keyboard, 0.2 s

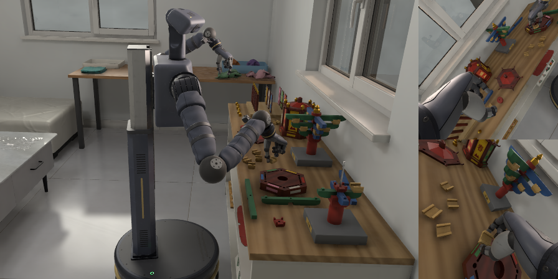R 285 615 1443, 1 100 0, 77 -1 64, 16, tips 15 24 124, 15 66 125, 7 44 68, -10 40 61, -21 40 55. L 93 363 2036, 0 100 0, -91 0 42, 21, tips 15 -22 124, 15 -72 125, 7 -44 74, -10 -40 66, -22 -39 59. Base. Camera 694, 1 35 94, 100 -3 0

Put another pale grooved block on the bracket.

R> d5 r23 s41 e4 j1 x15 middle 0 0 -3 ring 0 0 -3 little 0 1 -1 L> x1
